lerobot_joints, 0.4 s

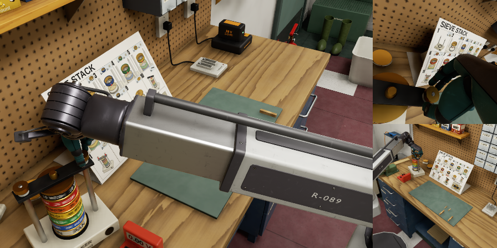R joints -28 101 148 -33 -86 64, 688 228 238, -2 0 -100, 78 -62 -1, 31, tips 14 23 122, 23 69 123, 6 69 123, -8 30 71, -17 30 61. Torso joints 700. Base. Camera 166 541 794, 46 -62 -64, -80 -60 0
{"j1.pos": -27.6, "j2.pos": 101.0, "j3.pos": 148.1, "j4.pos": -33.2, "j5.pos": -85.9, "j6.pos": 63.8, "grip.pos": 33, "thumb_x.pos": 14.4, "thumb_y.pos": 23.3, "thumb_z.pos": 122.1, "index_x.pos": 23.4, "index_y.pos": 69.1, "index_z.pos": 122.9, "middle_x.pos": 5.7, "middle_y.pos": 69.3, "middle_z.pos": 123.3, "ring_x.pos": -8.5, "ring_y.pos": 29.7, "ring_z.pos": 71.3, "little_x.pos": -16.9, "little_y.pos": 30.4, "little_z.pos": 61.2, "t1.pos": 700.0, "forward.pos": 0.0, "left.pos": 0.0, "turn_left.pos": 0.0}

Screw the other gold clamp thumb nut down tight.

{"j1.pos": -18.5, "j2.pos": 101.9, "j3.pos": 101.0, "j4.pos": -0.4, "j5.pos": -65.5, "j6.pos": 0.6, "grip.pos": 34, "thumb_x.pos": 14.4, "thumb_y.pos": 24.3, "thumb_z.pos": 122.1, "index_x.pos": 23.4, "index_y.pos": 69.6, "index_z.pos": 122.9, "middle_x.pos": 5.8, "middle_y.pos": 71.3, "middle_z.pos": 123.3, "ring_x.pos": -8.5, "ring_y.pos": 30.6, "ring_z.pos": 75.5, "little_x.pos": -16.9, "little_y.pos": 31.4, "little_z.pos": 67.3, "t1.pos": 699.9, "forward.pos": 0.0, "left.pos": 0.0, "turn_left.pos": 0.0}
